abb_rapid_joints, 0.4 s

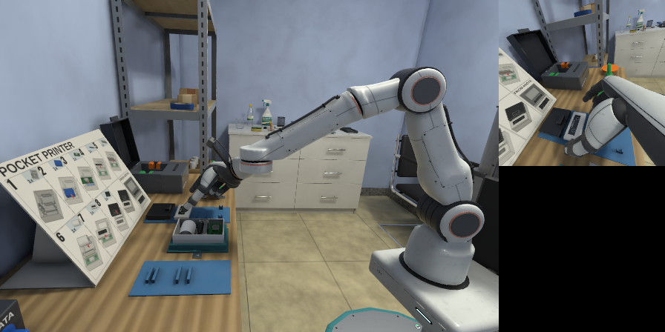R joints 15 21 102 -85 39 146, 742 -302 69, 68 -11 -73, -15 -99 1, 78, tips 21 -1 177, 21 134 178, 9 62 105, -14 57 94, -31 56 85. Torso joints 329. Camera 741 499 426, -22 -93 -30, -98 22 4
MoveAbsJ [15.4,21.3,101.7,-84.8,39.0,145.6], vmax, fine, tool0;
g_MoveTo 77.9;
Set_thumb [21.3,-1.3,177.0];
Set_index [21.1,134.2,178.1];
Set_middle [8.9,61.7,105.1];
Set_ring [-14.0,56.8,93.9];
Set_little [-30.6,55.7,84.8];
Set_torso [329.5];

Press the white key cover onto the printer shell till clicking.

MoveAbsJ [15.4,23.1,102.7,-89.5,38.8,151.5], vmax, fine, tool0;
g_MoveTo 77.8;
Set_thumb [21.3,-0.9,177.0];
Set_index [21.2,133.8,178.0];
Set_middle [8.9,61.7,105.2];
Set_little [-30.3,55.7,85.0];
